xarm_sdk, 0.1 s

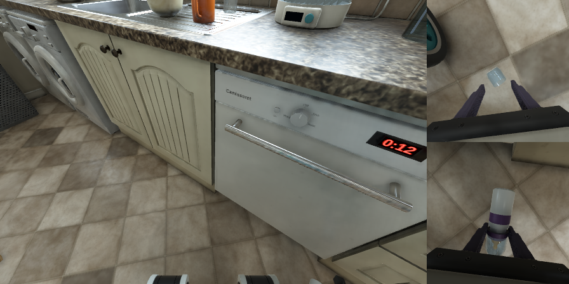R 125 -362 108, 0 0 -100, -60 -80 0, 56. L 122 360 96, 0 1 -100, 13 99 1, 75. Base. Head 0 46. Camera 151 0 993, 70 0 -72, 0 -100 0
right.set_servo_cartesian([124.7, -362.0, 108.4, -179.8, 0.1, -36.7])
right.set_gripper_position(372)
left.set_servo_cartesian([122.0, 360.2, 96.0, 179.7, -0.2, 172.6])
left.set_gripper_position(498)
base.move(0.0, 0.0, 0.0)
head.move(0.0, 45.9)

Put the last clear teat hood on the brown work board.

right.set_servo_cartesian([124.7, -362.1, 108.6, -179.7, 0.1, -36.7])
right.set_gripper_position(266)
left.set_servo_cartesian([122.1, 360.1, 96.0, 179.6, -0.2, 172.6])
base.move(0.0, 0.0, 3.9)
